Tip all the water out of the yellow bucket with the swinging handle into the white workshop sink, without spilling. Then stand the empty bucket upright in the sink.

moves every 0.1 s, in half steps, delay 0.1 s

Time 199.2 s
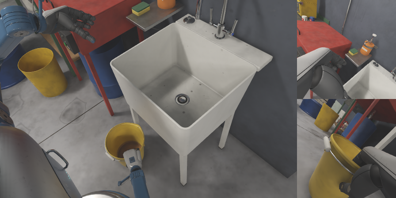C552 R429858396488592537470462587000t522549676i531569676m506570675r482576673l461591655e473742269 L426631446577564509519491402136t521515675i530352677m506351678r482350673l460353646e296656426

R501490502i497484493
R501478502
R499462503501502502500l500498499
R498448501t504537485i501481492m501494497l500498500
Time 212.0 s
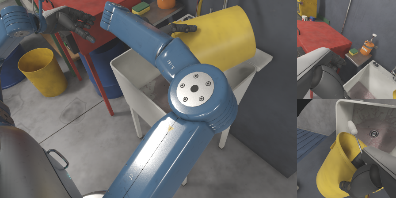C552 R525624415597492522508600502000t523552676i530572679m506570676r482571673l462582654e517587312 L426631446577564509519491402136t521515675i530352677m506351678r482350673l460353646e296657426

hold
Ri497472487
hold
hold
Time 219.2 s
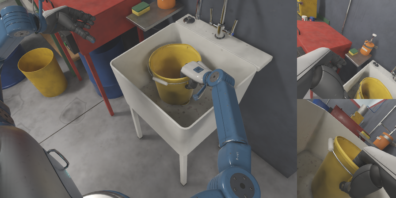C552 R524720438484594531448465578000t522551677i530571678m506569676r482571673l462582654e541666289 L426631446577564509519491402136t521515675i530352677m506351678r482350673l460353646e296657426

R498496496500500500500t495523492i498479490m501494497r501494497
Rt498508498i499493497m500498499r500498499
R499494498t500499500i500501500m500501500r500501500
R501492497l500501500
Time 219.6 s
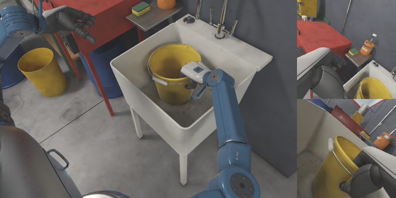C552 R524720438484594530448466578000t522550677i529571678m506569676r482571673l462582654e541666289 L426631446577564509519491402136t521515675i530352677m506351678r482350673l460353646e296657426

Rr500501500l500502500
R498494496t500500499i500501500m500501500r500501500l500502500
R498494496t500499499i500503500m500503500r500503500l500504500
R499492498t500495499i500512501m500510500r500508500l500507500
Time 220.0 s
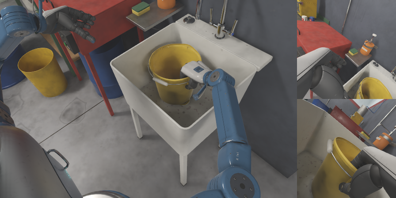C552 R524719438484594531448465578003t522547677i530573678m506570676r482573674l462583654e541666289 L426631446577564509519491402136t521515675i530352677m506351678r482350673l460353646e296657426

Rt500492500i500516501m500515501r501510499l499510500
Rt500491500i500516500m500516501r500515500l499511501
R500496496t500491500i500511499m500514501r500514500l500511501
R500494496t500491500i500509499m500512501r500514500l500511500
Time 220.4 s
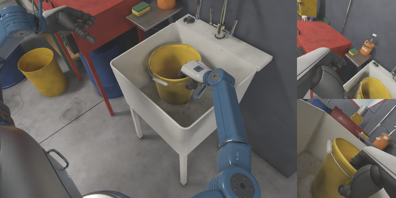C552 R524719438484594531448465578027t522539676i530589679m506586677r483585673l461594655e541666289 L426631446577564509519491402136t521515675i530352677m506351678r482350673l460353646e296657426

R500492496t500490500i500510500m500511501r500512499l500511500
R500486496t500489500i500510500m500511500r500512500l500510500
R503476492t500489500i500511500m500511500r500511500l500510500
R503466489501500502500t500489500i500510500m500511500r500511500l500509500e506484495
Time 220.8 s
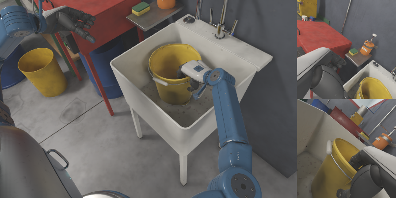C552 R524718438484594531448465578053t522527676i530602678m506601678r482602673l461609655e541666289 L426631446577564509519491402136t521515675i530352677m506351678r482350673l460353646e296657426

R503458489t500489500i500511500m500511500r500510500l500510500
R503450489503500501500t500489500i500510500m500510500r500510500l500511500
R502442490503500501500t500489500i500511500m500510500r500510500l500510499
R503434492503500501500t500492500i500508500m500508500r500509500
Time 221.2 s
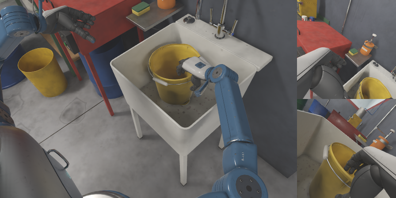C552 R525709436483593532448464578082t521513676i530616678m506616678r482616673l461624655e544662286 L426631446577564509519491402136t521515675i530352677m506351678r482350673l460353646e296657426

R503426492504500503500t500496500e508470498
R503418489505500504500t500500501r500502500e509470495
R504410487510500506500t500502500l500499500e511478490
R509406478516498510500t500503500e512494476
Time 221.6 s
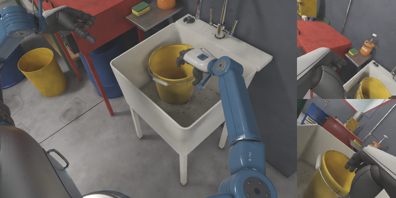C552 R526694435482592535449461577097t521506677i530623678m506624678r482625673l461629654e547655284 L426631446577564509519491402136t521515675i530352677m506351678r482350673l460353646e296658426

R517408467521498514500e514510461
R521414458524498517500t500501500
R519428454524498517500
R520442456524498517500
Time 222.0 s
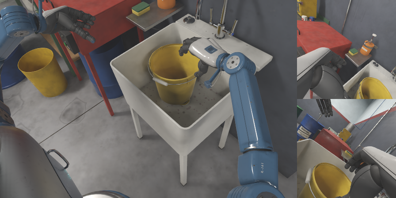C552 R528674430474584547453446570094t521508677i530623678m506624678r482625673l461628654e550656274 L426631446577564509518491402136t521515675i530352677m506351678r482350673l460353646e296658426

R518452461523498518500
R516460465519498515500
R513466469518500513500e497534477
R511472474516500510500
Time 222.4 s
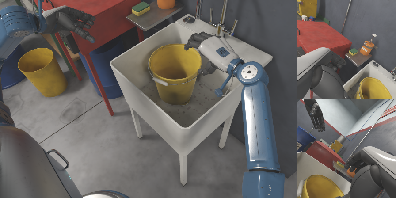C552 R531663422465572560459431559094t521508677i530623678m506624678r482625673l461628654e551665265 L426631446577564509518491402136t521515675i530352677m506351678r482350673l460353646e296658426

R510480477512498510500
R504488487507498505500
R502496495
hold
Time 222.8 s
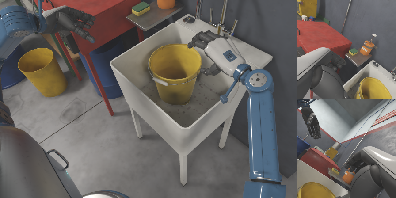C552 R533658418461564566463423553094t521509677i530623678m506624678r482625673l461628654e551670261 L426631446577564509518491402136t521515675i530352677m506351678r482350673l460353646e296658426

hold
hold
hold
hold
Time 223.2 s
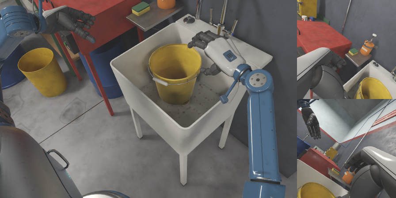C552 R533658419460564566463423552094t521509677i530623678m506624678r482625673l461628654e551670262 L426631446577564509519491402136t521515675i530352677m506351678r482350673l460353646e296658426

hold
hold
hold
hold
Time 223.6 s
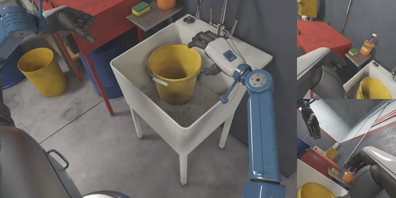C552 R533658419460564566463423552094t521509677i530623678m506624678r482625673l461628654e551670262 L426631446577564509519491402136t521515675i530352677m506351678r482350673l460353646e296658426

hold
hold
hold
hold
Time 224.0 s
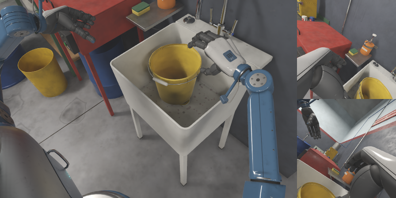C552 R533658419460564566463423552094t521509677i530623678m506624678r482625673l461628654e551670262 L426631446577564509519491402136t521515675i530352677m506351678r482350673l460353646e296658426

hold
hold
hold
hold
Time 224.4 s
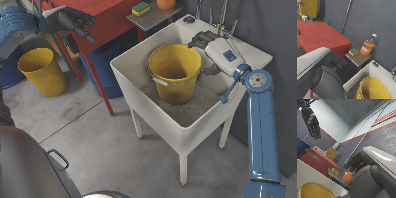C552 R533658419460564566463423552094t521509677i530623678m506624678r482625673l461628654e551670262 L426631446577564509519491402136t521515675i530352677m506351678r482350673l460353646e296658426

done
